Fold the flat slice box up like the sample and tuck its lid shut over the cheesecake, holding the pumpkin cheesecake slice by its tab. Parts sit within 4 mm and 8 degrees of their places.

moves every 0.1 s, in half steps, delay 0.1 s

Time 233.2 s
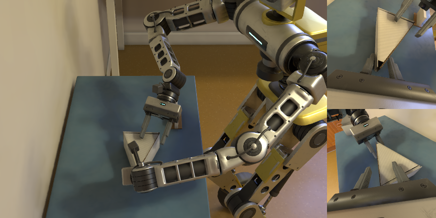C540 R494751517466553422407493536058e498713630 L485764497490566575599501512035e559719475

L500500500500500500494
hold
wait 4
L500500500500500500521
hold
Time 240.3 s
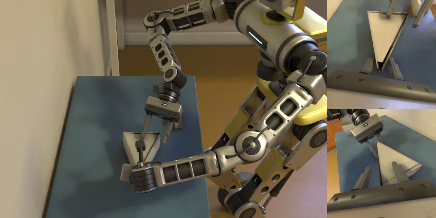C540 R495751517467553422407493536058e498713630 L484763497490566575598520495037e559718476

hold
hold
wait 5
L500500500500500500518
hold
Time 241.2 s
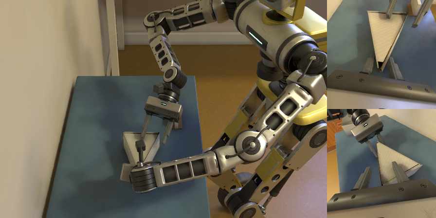C540 R495751517467553422407493536058e498713630 L484763497490566575598521495036e559718476

hold
hold
hold
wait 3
R500498500
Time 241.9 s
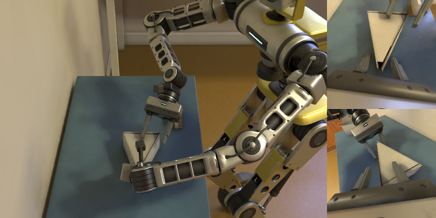C540 R495751517467553422407493536058e498713630 L484763497490566575598521495054e559718476

R500496500
R500494500
hold
hold
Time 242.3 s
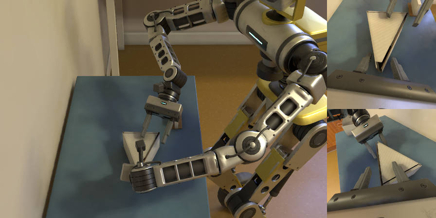C540 R495750517467553422407493536058e498713630 L484763497490566575598521495054e559718476

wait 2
R500504500
R500506500
R500506500
hold
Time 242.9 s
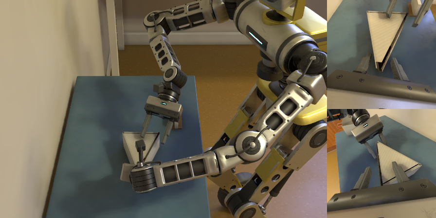C540 R495751517466553422407493536058e498713630 L484763497490566575598521495054e559718476

hold
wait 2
R500498500
hold
hold
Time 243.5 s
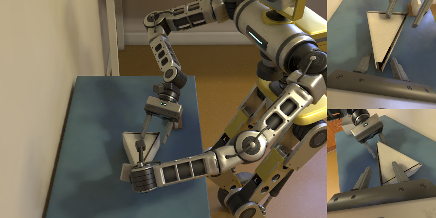C540 R495751517467553422407493536058e498713630 L484763497490566575598521495054e559718476

R500498500
R500496500
hold
hold
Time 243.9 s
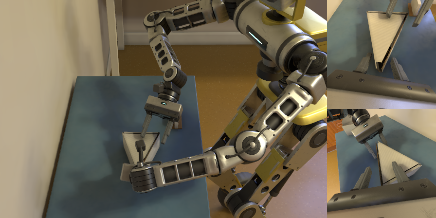C540 R495751517467553422407493536058e498713630 L484763497490566575598521495054e559718476

hold
R500496500
R500494500
R500492500
R500492500
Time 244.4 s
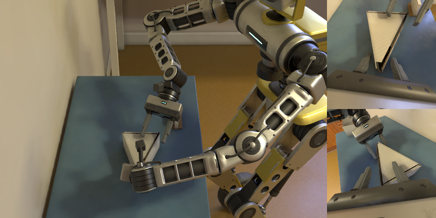C540 R495750517467553422407493536058e498712630 L484763497490566575598521495054e559718476

hold
hold
R500500500
hold
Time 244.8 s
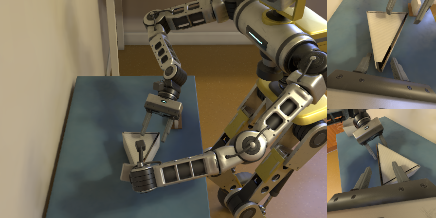C540 R495749517467553422407493536058e498712630 L484763497490566575598521495054e559718476

hold
hold
hold
hold
hold
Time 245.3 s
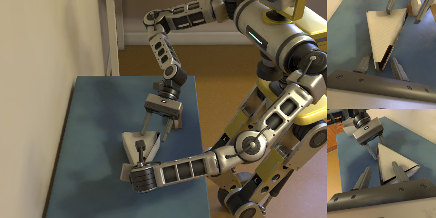C540 R495749517467553422407493536058e498712630 L484763497490566575598521495054e559718476

hold
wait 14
R502502499
R503504501
R504506500
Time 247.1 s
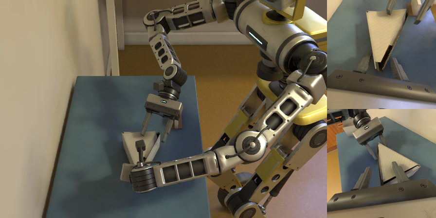C540 R495749517467553422407493536058e498712630 L484763497490566575598521495054e559718476

R503506503
R505506502
R503506501
R504506500
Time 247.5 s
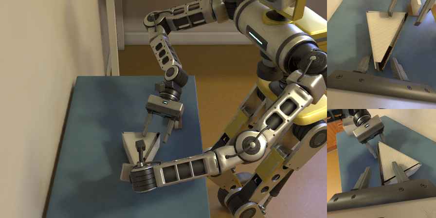C540 R496750518467553422407493536058e498713631 L484763497490566575598521495054e559718476

R504506500
R505506502
hold
R503502501
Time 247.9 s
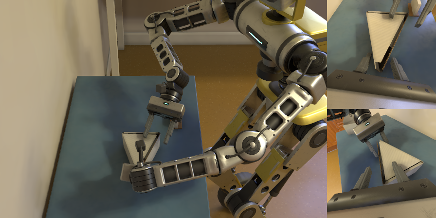C540 R497751518467553422407493536058e499714631 L484763497490566575598521495054e559718476

hold
hold
hold
L500498500498506505497
L498498501499512512496
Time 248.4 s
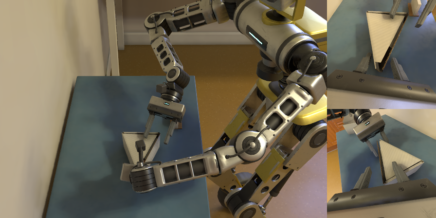C540 R497752518467553422407493536058e499715631 L484763497490566575598521495054e559718476

L498498501498514516500
L497498499498512516497
L499498498500508509500
L500500500499504503497
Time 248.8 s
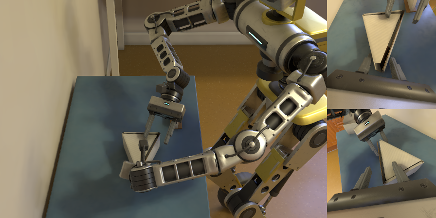C540 R497751518467553422407493536058e499715631 L484763497490566575594531485047e558718476

hold
L500500500500500500497
hold
L500500500500500500497
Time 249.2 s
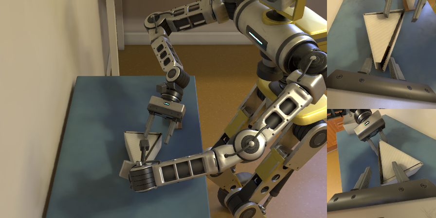C540 R497751518467553422407493536058e499715631 L484763497491566575594531484041e558718476

hold
hold
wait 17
L500500500500500500497
L500500500500500500496
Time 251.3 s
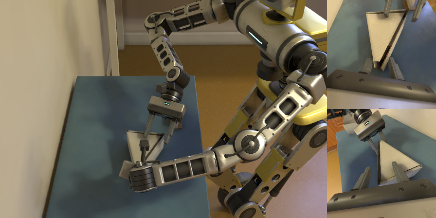C540 R497751518467553422407493536058e499715631 L484763497490566575594531484038e558718476

hold
hold
hold
L500500500500500500516
hold
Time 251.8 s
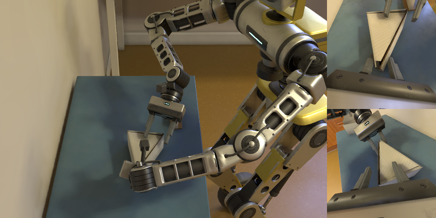C540 R497751518467553422407493536058e499715631 L484763497490566575594531484036e558718476

hold
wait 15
R500498500
hold
hold
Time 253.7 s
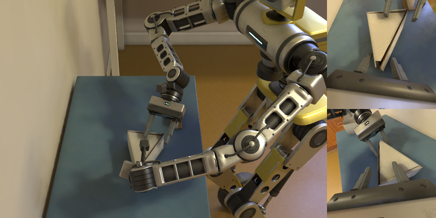C540 R497751518467553422407493536058e499714631 L484763497490566575594531484052e558718476

R498498501
hold
R500498500
Re497494497
